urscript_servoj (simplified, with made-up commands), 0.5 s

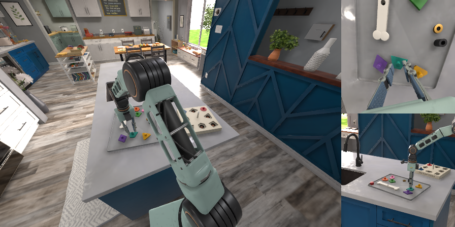R joints -21 40 4 85 -3 55 5, 547 227 59, 0 0 -100, 35 -94 0, 30. Torso joints 404. Base. Head -16 41. Camera 1 112 629, 73 -20 -65, -27 -96 0
servoj([-0.3718, 0.7040, 0.0639, 1.4792, -0.0521, 0.9600, 0.0945])
rq_move(199)
set_torso([0.404])
set_base([0.000, 0.000, 0.0000])
set_head([-0.2733, 0.7114])

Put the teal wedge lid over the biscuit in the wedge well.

servoj([-0.3713, 0.7296, 0.0625, 1.4946, -0.0543, 0.9187, 0.0945])
